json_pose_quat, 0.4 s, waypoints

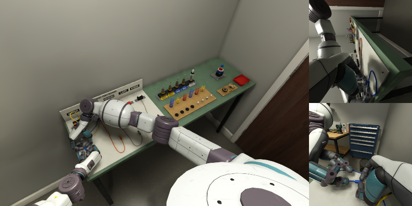R 752 191 823, -45 2 -89, 3 100 0, 0, tips 25 43 133, 27 70 135, 9 54 93. L 700 183 865, 87 6 -50, -11 99 -6, 9, tips 21 -37 153, 24 -79 155, 9 -54 93. Base. Camera 180 145 1769, 52 -39 -76, -55 -83 5
{"right": {"position": [0.752, 0.191, 0.823], "rotation": [0.234, -0.015, -0.972, -0.004], "gripper": 0.000, "thumb": [0.025, 0.043, 0.133], "index": [0.027, 0.070, 0.135], "middle": [0.009, 0.054, 0.093]}, "left": {"position": [0.700, 0.183, 0.865], "rotation": [0.501, -0.061, 0.863, 0.000], "gripper": 0.009, "thumb": [0.021, -0.037, 0.153], "index": [0.024, -0.079, 0.155], "middle": [0.009, -0.054, 0.093]}, "base": [0.000, 0.000, 0.000]}

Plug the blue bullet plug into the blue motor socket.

{"right": {"position": [0.752, 0.191, 0.822], "rotation": [0.234, -0.016, -0.972, -0.005], "thumb": [0.025, 0.046, 0.132], "index": [0.028, 0.066, 0.134], "middle": [0.009, 0.054, 0.090]}, "left": {"index": [0.023, -0.079, 0.155]}}
